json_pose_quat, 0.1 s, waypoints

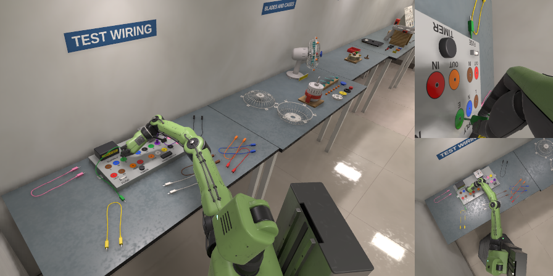R 446 -689 69, 70 -25 -67, 39 92 6, 1, tips 17 35 125, 16 56 126, 6 45 62, -10 43 55. Base. Camera 251 341 957, -15 -78 -61, -99 12 9
{"arm": {"position": [0.446, -0.689, 0.069], "rotation": [0.405, 0.194, 0.892, -0.052], "gripper": 0.001, "thumb": [0.017, 0.035, 0.125], "index": [0.016, 0.056, 0.126], "middle": [0.006, 0.045, 0.062], "ring": [-0.010, 0.043, 0.055]}, "base": [0.000, 0.000, 0.000]}

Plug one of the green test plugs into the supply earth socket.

{"arm": {"position": [0.447, -0.690, 0.063], "rotation": [0.403, 0.194, 0.893, -0.053], "gripper": 0.000, "thumb": [0.017, 0.049, 0.121], "index": [0.018, 0.042, 0.121], "ring": [-0.010, 0.041, 0.057]}}
